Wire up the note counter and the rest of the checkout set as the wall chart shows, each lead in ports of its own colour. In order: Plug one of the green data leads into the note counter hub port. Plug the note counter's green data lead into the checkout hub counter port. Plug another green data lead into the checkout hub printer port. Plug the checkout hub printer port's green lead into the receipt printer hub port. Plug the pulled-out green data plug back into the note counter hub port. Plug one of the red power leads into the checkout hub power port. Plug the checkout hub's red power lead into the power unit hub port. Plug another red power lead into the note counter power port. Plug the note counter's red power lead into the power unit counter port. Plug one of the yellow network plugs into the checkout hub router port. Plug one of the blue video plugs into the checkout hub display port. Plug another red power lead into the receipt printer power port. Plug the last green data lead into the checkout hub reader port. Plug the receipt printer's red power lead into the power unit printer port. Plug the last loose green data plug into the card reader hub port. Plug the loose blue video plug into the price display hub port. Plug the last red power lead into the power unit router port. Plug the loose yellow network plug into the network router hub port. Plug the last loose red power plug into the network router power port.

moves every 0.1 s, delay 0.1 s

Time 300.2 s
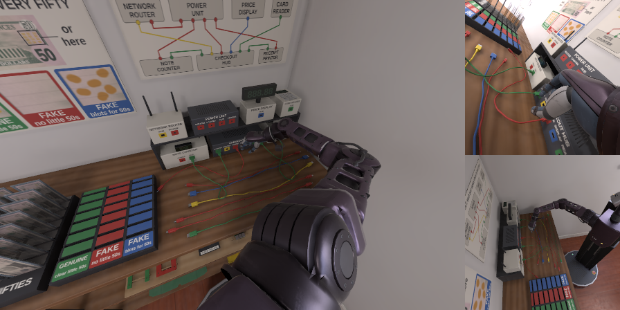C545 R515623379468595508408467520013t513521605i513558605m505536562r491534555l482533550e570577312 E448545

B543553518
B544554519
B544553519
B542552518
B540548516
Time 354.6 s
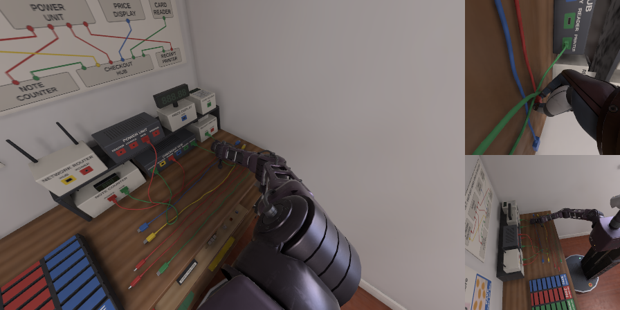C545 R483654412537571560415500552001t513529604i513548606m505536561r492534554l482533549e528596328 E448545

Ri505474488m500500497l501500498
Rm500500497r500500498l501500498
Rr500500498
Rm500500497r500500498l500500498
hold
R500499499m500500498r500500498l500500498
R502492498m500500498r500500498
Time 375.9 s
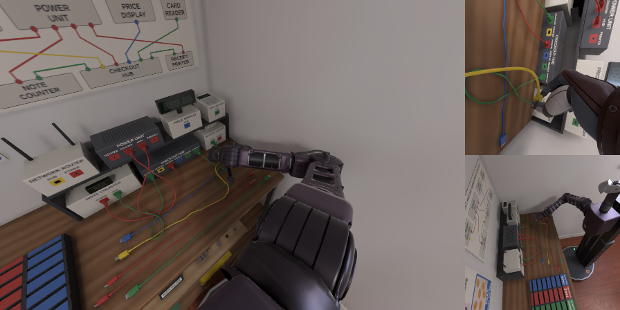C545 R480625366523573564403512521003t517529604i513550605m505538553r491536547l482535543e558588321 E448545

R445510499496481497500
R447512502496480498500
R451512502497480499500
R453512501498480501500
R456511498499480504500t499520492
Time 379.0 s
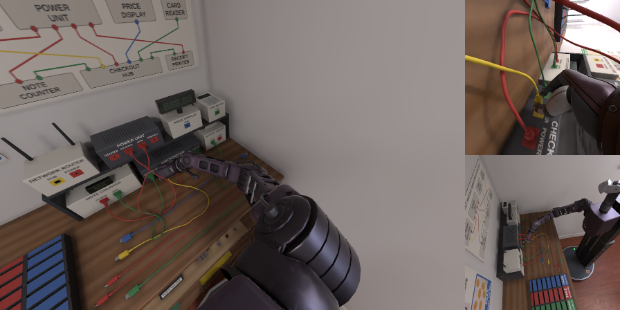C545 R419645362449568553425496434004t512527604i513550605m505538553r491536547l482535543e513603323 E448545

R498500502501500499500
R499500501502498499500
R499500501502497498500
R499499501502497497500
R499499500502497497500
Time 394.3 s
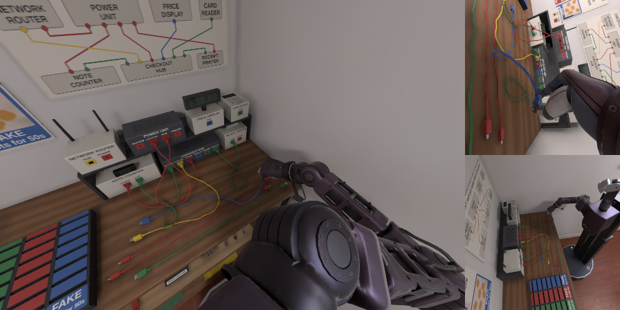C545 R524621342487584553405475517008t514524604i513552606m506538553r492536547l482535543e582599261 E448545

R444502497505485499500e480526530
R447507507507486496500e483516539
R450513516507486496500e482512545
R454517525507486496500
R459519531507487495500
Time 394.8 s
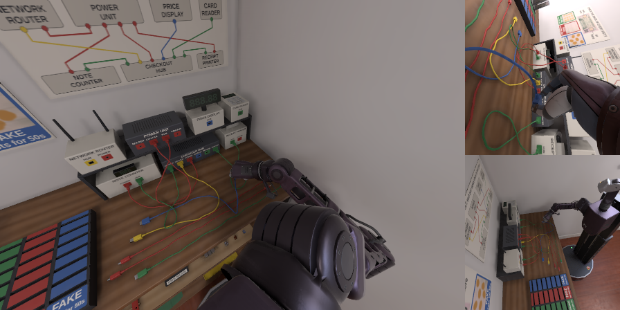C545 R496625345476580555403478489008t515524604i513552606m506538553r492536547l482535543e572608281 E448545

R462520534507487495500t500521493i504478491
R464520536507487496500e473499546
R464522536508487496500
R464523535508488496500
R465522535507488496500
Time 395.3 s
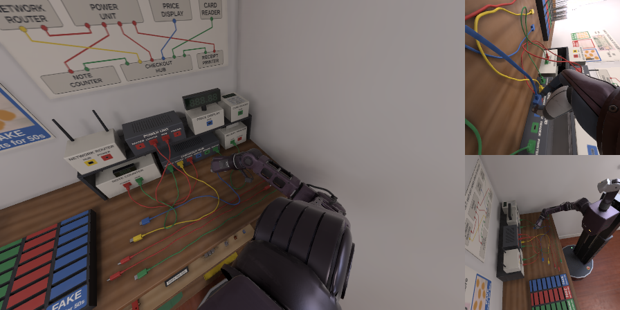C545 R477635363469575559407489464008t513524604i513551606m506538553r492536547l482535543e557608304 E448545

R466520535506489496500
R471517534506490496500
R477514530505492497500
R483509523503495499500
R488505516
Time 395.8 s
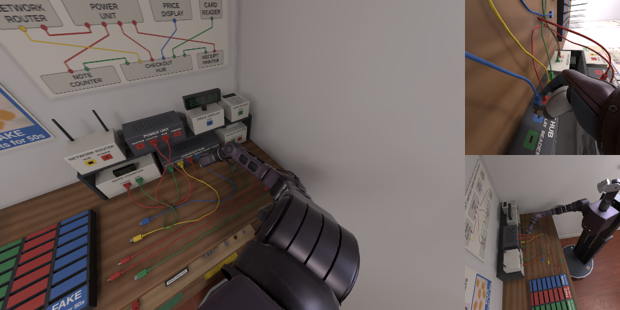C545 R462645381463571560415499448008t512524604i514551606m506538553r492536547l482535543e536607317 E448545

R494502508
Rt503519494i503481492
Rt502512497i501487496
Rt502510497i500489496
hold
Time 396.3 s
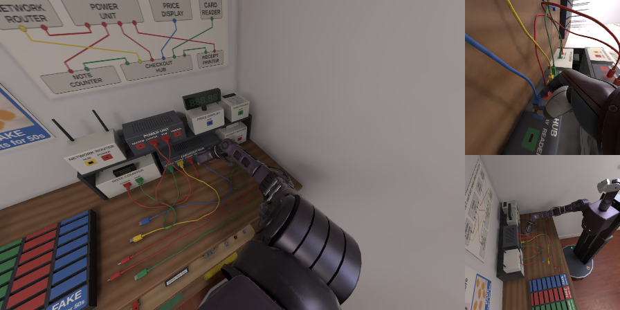C545 R460646384462571560415499447009t513523604i514552606m506538553r492536547l482535543e533607318 E448545

hold
R501500499i502489497
hold
hold
R500499499
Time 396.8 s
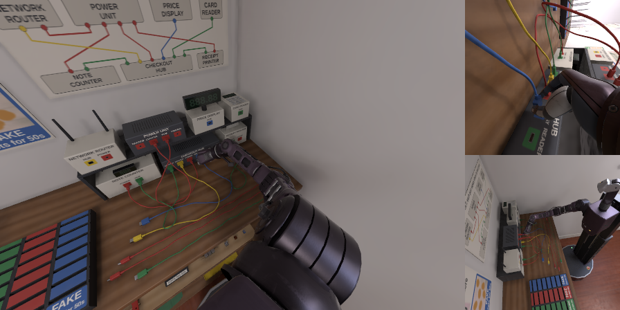C545 R460646384462571560415499447009t513523604i513552606m506538553r492536547l482535543e533607318 E448545

hold
hold
R498498501501499500500
R496497502502499501500
R495498503
R496499504
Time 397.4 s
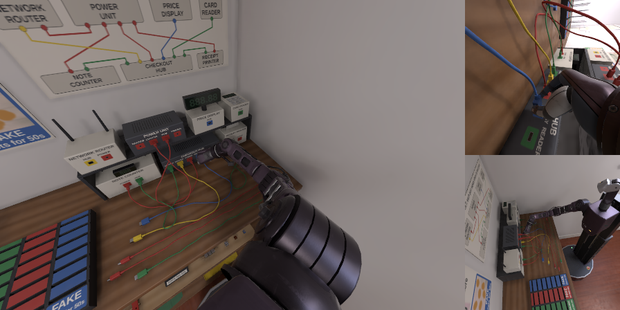C545 R459645385461569561416499446009t513523604i513552606m506538553r492536547l482535543e532607319 E448545

R497499504
R497499503500499500500
R498499502501499499500
R498500501501498498500
R499499502502498498500
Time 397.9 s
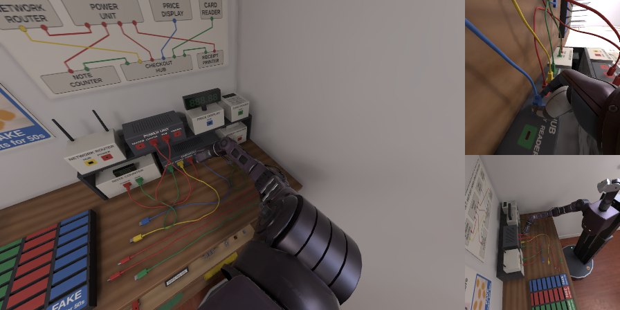C545 R458645387461569561416500445009t514523604i513552606m506538553r492536547l482535543e529606320 E448545

R499499502502498498500t500512497i502488496
R499499503502498498500t499513497i502485495
R499500503501498499500t499515496i502483494
Rt499517495i503481492
Rt499519494i504479491
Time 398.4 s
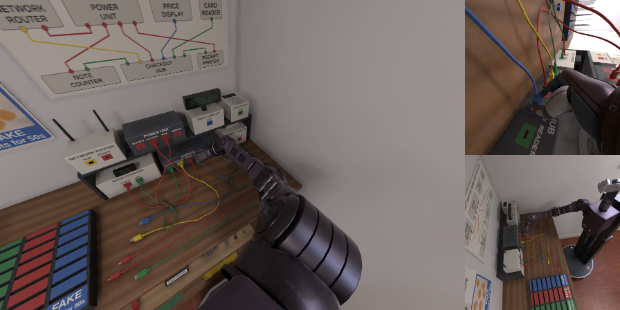C545 R457645388460569560419504442008t515524604i513552606m506538553r492536547l482535543e528605322 E448545

Rt499520493i504477490
R499499502
hold
Rt498520493
hold
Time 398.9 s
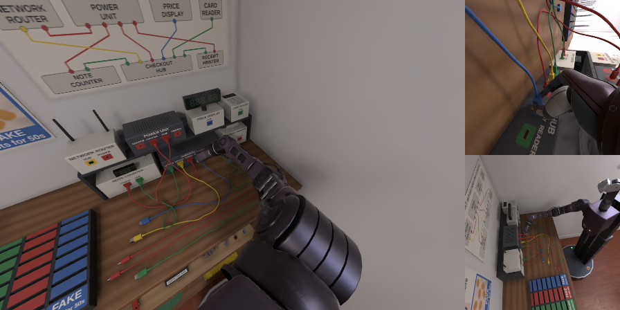C545 R458645388460569560419504442008t515524604i513552606m506538553r492536547l482535543e528605322 E448545

Rt499528488i506470484
R499499504t500532485i507466481
R498500505t500533484i507465480
R498500506
R497500507
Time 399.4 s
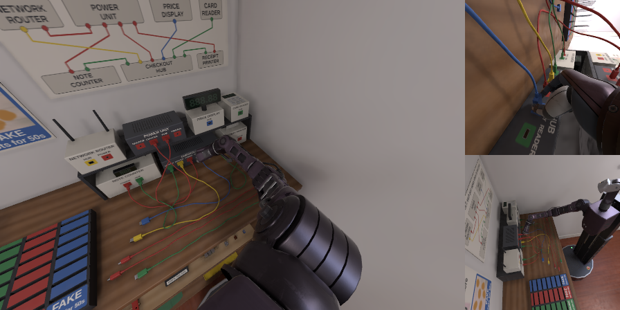C545 R457645388460569560419504442007t515526604i513552606m506538553r492536547l482535543e527605322 E448545

R497500508
R496500509t499530486i507464479
R496500510
Rt500528486
hold
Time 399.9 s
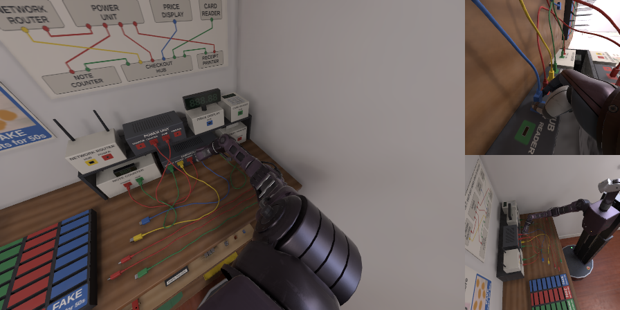C545 R457645390460569560419504442005t516528603i513554606m506538553r492536547l482535543e525604323 E448545

hold
hold
R498500502
hold
hold
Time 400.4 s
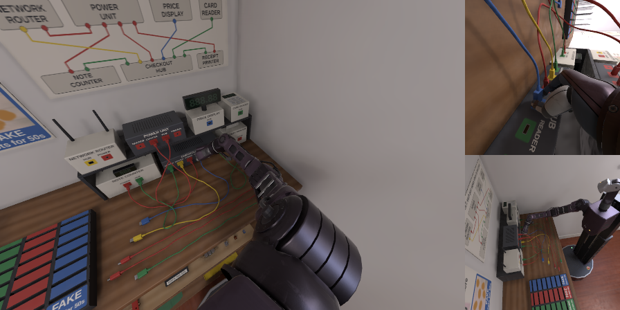C545 R457645391460569560419504442003t520530603i513552606m506538553r492536547l482535543e525604323 E448545

R501500499
R502499495t494524489i506468483
R504499493t494522490i506470485
R505499491t493515494i504477490m500500499r499501499
R505499491t494508498i502486496
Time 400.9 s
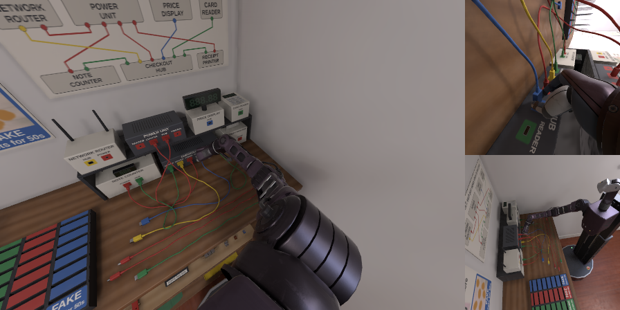C545 R458645388460569561419504442005t516527604i513552606m506538553r492536547l482535543e529605321 E448545

R504499492t498508498i502487496
R503499493499502500500t503511497i501489497
R501499493498503501500i501490497
R500500493497504501500m500500501
R500500493497504501500t504512497
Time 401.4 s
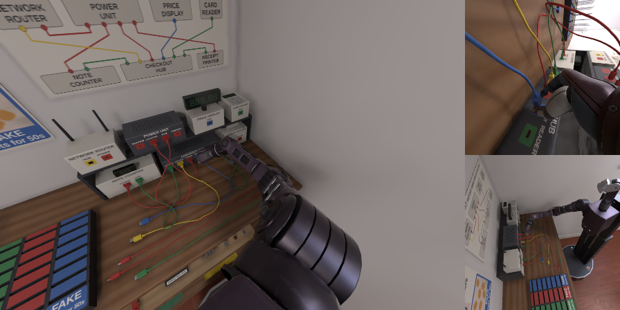C545 R460645385462570560417502445009t512524604i514552606m506538552r491536546l482535543e533607319 E448545

R500499495
R500499497500501501500
hold
hold
hold
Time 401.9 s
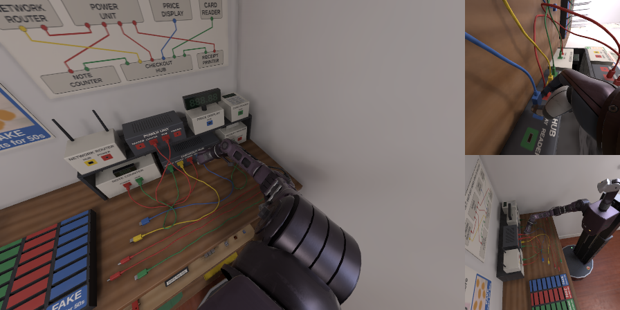C545 R460645383463570560415500447009t515524604i513552606m506538553r491536546l482535543e534607318 E448545

hold
Ri501490497
R499499501500499499500
R497499504500498498500
R496499506499497498500
R495499506499497498500
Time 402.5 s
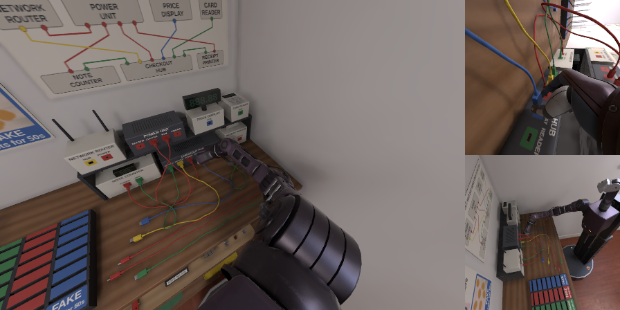C545 R459645385463571559416501446008t515524604i513553606m506538553r491536546l482535543e531606320 E448545

R495498506499498499500
R496498504500499499500
R497499504
R497500503
R497499503
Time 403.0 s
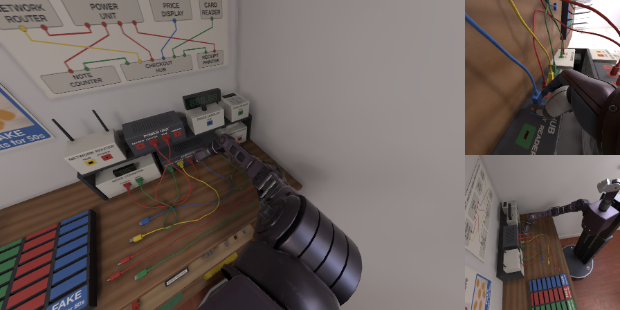C545 R457645388462572558418502443008t515524604i513553606m506538553r491536546l482535543e526604322 E448545

R498499502500499500500
R499499501501499499500
R499499501501499499500
R500499502501498499500
R500500502501498499500t501513496
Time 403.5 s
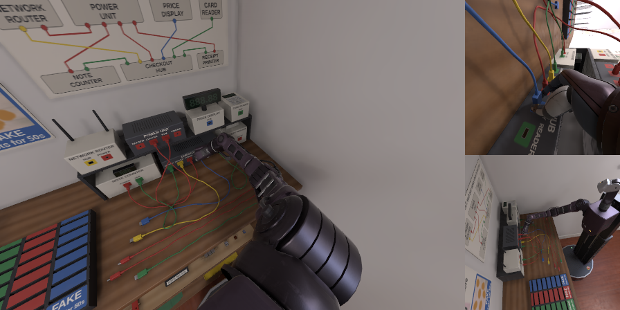C545 R456645389462572557419504442008t516525604i513553606m506538553r491536546l482535543e524603323 E448545

R500500501501499499500t502515495i502486496
Rt502516495i503484495
Rt501517494i503481494
Rt501519493i504479492
Rt500520492i504476491
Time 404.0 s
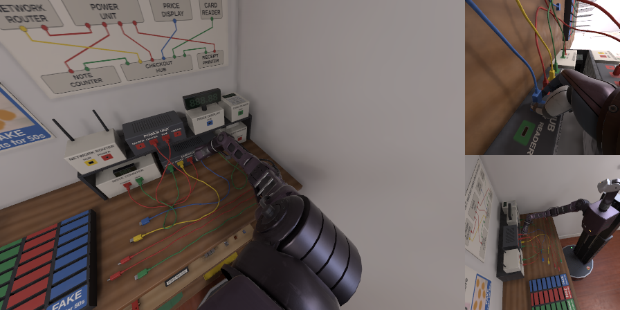C545 R457645390462572557420505441007t517527604i512554606m506538553r491536546l482535543e524603324 E448545

R500499501t501528486i506468484r500500501
R501499502t501529486
R501499504t502531483i508464481
R501500506
R501500507t501530484i508463480r500500499
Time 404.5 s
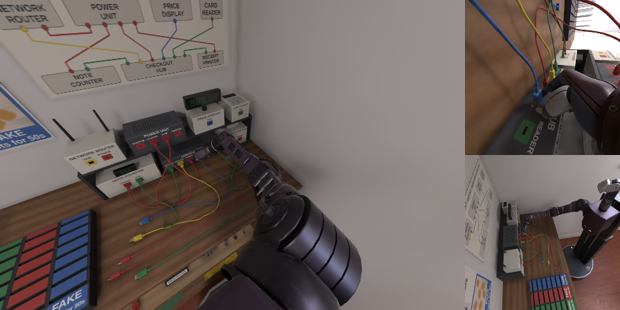C545 R457645391462572557420505440005t518529603i512555607m506538553r491536547l482535543e523602325 E448545

R501500507t500528485
R500500507t498525487
R499500507t498522489i509459479
hold
Rt496520490
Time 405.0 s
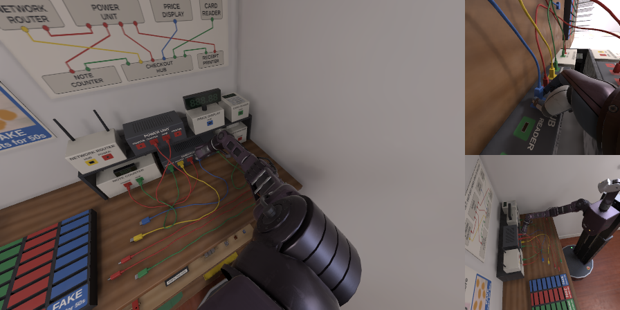C545 R456645392461573557420505440001t521535601i512559607m506538553r491536547l482535543e521601326 E448545

hold
Rt495519490i509457478
hold
R501500504t493516492i508460481
R502500500t492513494i507462483
R504500497t492511496i507464485
R505500495t492512496i506466486
R505499493i506468487
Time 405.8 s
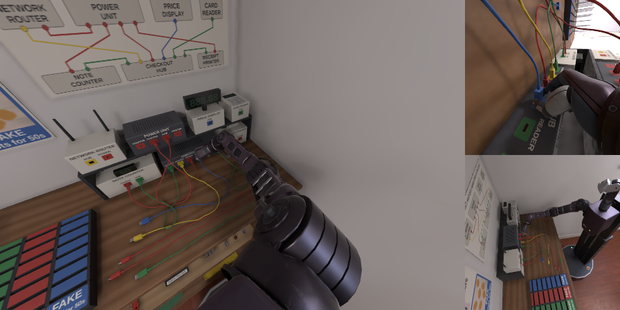C545 R457645391462572557420505440005t516530603i512557607m506538553r491536547l482535543e524602324 E448545

R505499492t498517493
R504498491500502500500t502520492i505473489
R503498491500503502500t504518493i504480492
R501499491500504503500t503512496i502487496
R500500492500505504500t503511497i501490497
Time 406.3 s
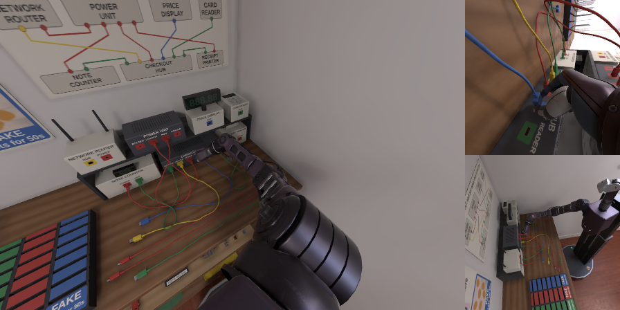C545 R459645387462572559418503443008t511524604i516552606m506538553r491536547l482535543e530605321 E448545

R500500494500504503500t504512497
hold
hold
hold
hold
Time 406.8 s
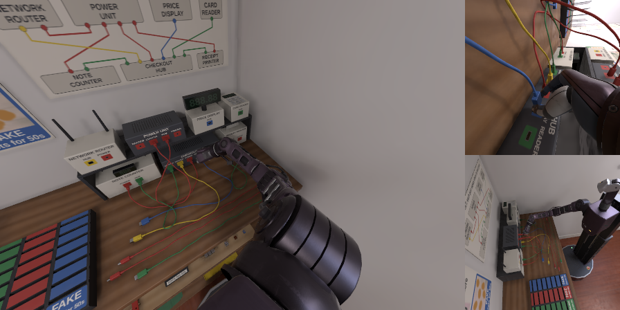C545 R459645385463571560415501447009t514524604i513553606m506538553r491536547l482535543e531607319 E448545

hold
hold
R499500501498502501500
R498500503496504501500t503512496i501490497
hold
hold
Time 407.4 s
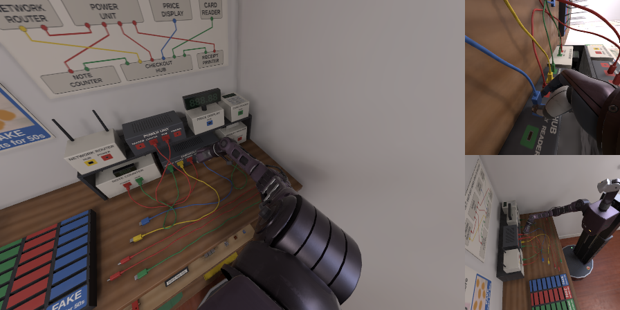C545 R458645386464572559414498450008t515525604i513553606m506538553r491536547l482535543e530606320 E448545

hold
hold
hold
hold
R499499501
R498499503
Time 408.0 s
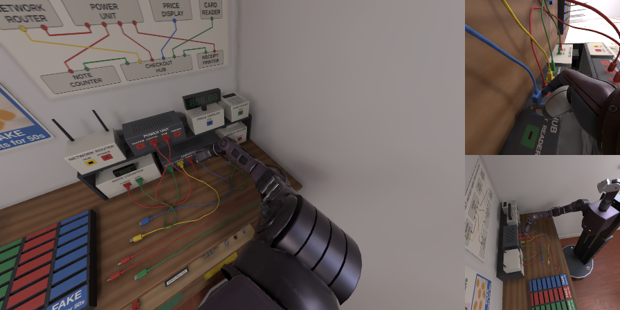C545 R458645386464572559414498450008t516525604i513554606m506538553r491536547l482535543e530606320 E448545

R497499504
R496499504
R497499503
R497499503
R498499502501499499500
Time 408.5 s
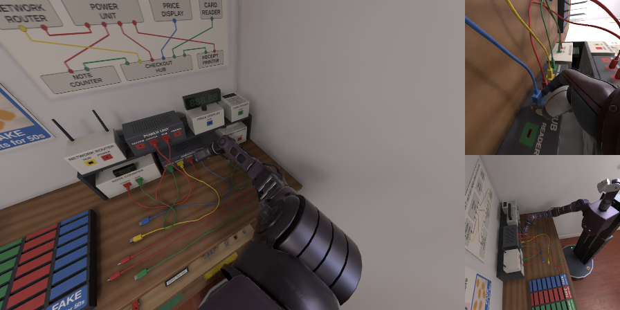C545 R457645389464572559414498450008t516525604i513554606m506538553r491536547l482535543e527605321 E448545

R498499502501498498500
R500500502502498498500
R500500502502497498500t499510497i502488497
R501500502502497497500t498511497i502485496
R500499502501497497500t498513496i502483495
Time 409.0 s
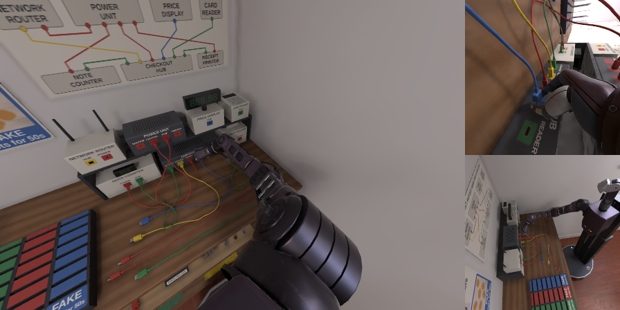C545 R457645390464572559416502446007t518526603i513555606m506538553r491536547l482535543e525604323 E448545

R500499502t499515495i503481493
R500499502501500500500t498516494i504478492
Rt498518493i504476491
R500500501t498519493
hold
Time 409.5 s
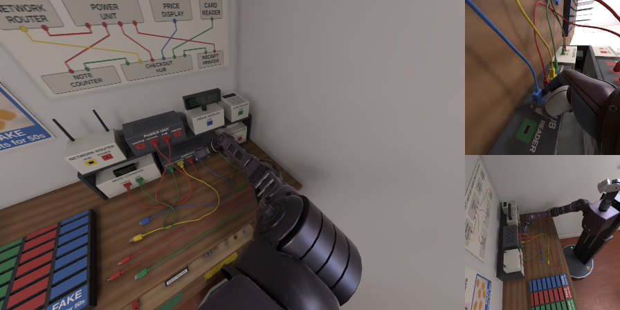C545 R457645391464572559417504445007t518527603i517554607m506538553r491536547l482535543e525603323 E448545

Ri497476490
hold
Rt503520492i496476489
hold
R498499501
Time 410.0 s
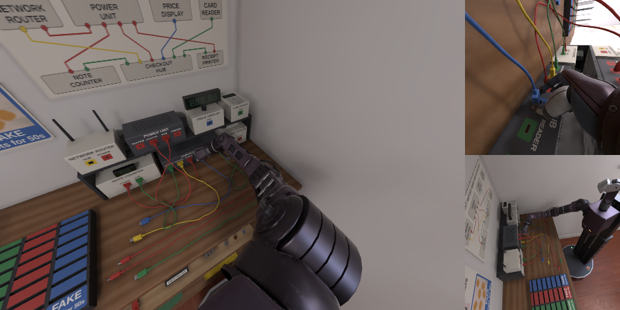C545 R457645390464572559417504445007t516526604i515554606m506538553r491536547l482535543e525604323 E448545

Rt502520492i503478492
hold
hold
hold
Rt497520492i502477491
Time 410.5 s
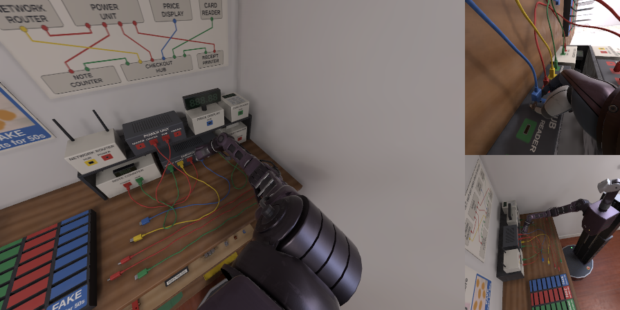C545 R457645390464572559417504444006t521527603i515554606m506538553r491536547l482535543e524603323 E448545

hold
R500500500501498498500
R501500500502497498500
R501500501502498498500
R500500501501499498500
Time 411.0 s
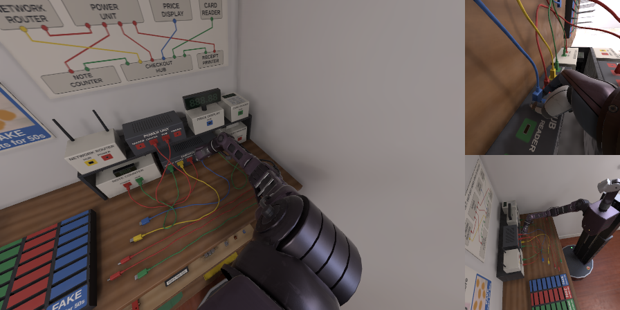C545 R457645390464572559419506442006t520527603i513554606m506538553r491536547l482535543e525603324 E448545

hold
Rt497519493
hold
hold
R501499498
